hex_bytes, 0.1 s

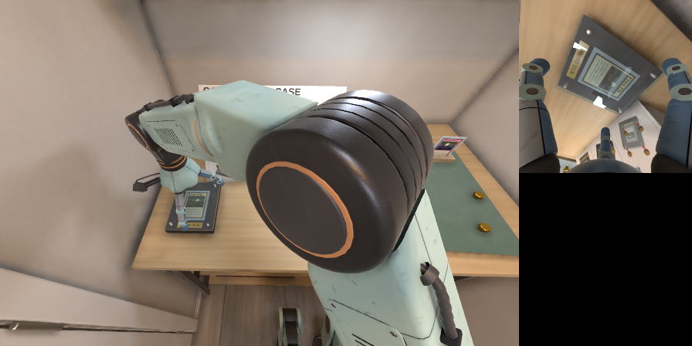R -190 497 307, 0 100 1, -1 -1 100, 142, tips 0 -89 142, 78 45 142, -78 45 142. Base. Camera 570, 0 79 62, 100 0 0

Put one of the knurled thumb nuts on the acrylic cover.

6D77FE7EE80C8037600008008278087CC7E180382F7E0804800800800
